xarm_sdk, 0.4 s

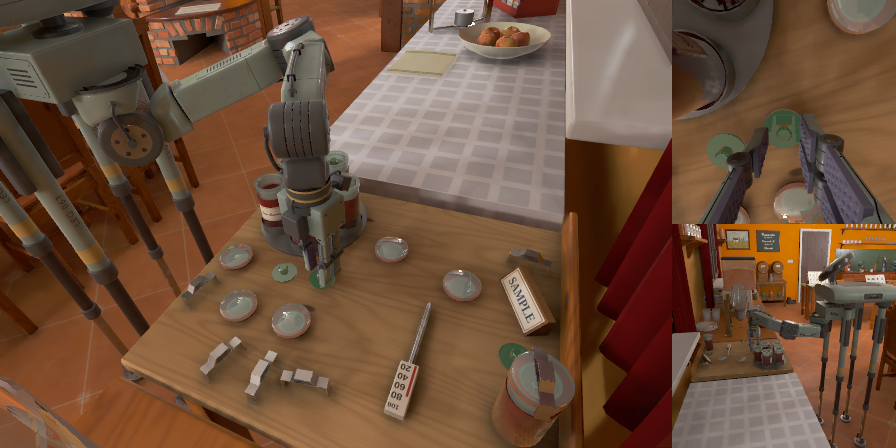R 661 -85 39, 0 0 -100, 97 -25 0, 29. Base. Camera 888 -457 504, -34 67 -66, 91 40 -7
arm.set_servo_cartesian([660.8, -84.9, 39.3, 179.9, 0.1, 75.7])
arm.set_gripper_position(206)
base.move(0.0, 0.0, 0.0)

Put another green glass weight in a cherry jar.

arm.set_servo_cartesian([661.0, -84.7, 32.2, 179.9, 0.1, 75.7])
arm.set_gripper_position(185)
base.move(-0.2, 0.1, 0.0)
